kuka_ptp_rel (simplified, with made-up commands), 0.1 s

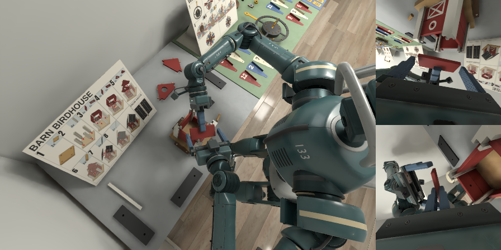R joints 80 43 -83 103 -43 62 22, 381 -14 192, -37 78 -50, 20 -46 -86, 7. L joints 81 55 -89 139 -127 35 -146, 369 11 192, 36 -79 -50, 91 42 0, 110. Torso joints 403. Base. Camera 443 249 819, -1 -38 -92, -97 -21 10

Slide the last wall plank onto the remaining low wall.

R: PTP_REL {A1 0.03, A2 -0.03, A3 -0.04, A4 0.06, A5 -0.04, A6 -0.06, A7 0.07}
R: GRIP(0.0)
L: PTP_REL {A1 0.49, A2 0.97, A3 -0.08, A4 0.51, A5 0.98, A6 -0.26, A7 -0.66}
